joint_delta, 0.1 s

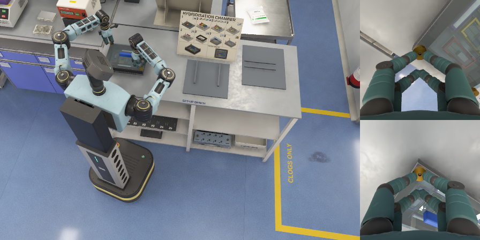R joints 79 7 -74 76 -104 102 107, 488 21 87, 0 -1 -100, -76 65 0, 8, tips 17 -12 131, 19 12 131, -19 4 130, -19 -6 130. L joints 97 44 -100 70 -84 87 -100, 574 304 89, 0 0 -100, -58 -81 0, 8, tips 19 12 132, 19 -13 132, -19 -5 130, -19 4 130. Torso joints 662. Base. Camera -601 -697 1660, 45 17 -88, 40 -92 3

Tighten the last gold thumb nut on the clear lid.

R483510524503480509858492t501525486i500465477m500467474r500531477 L490482510453496503102492t500473484i500538474m500531477r500469476 B500500500
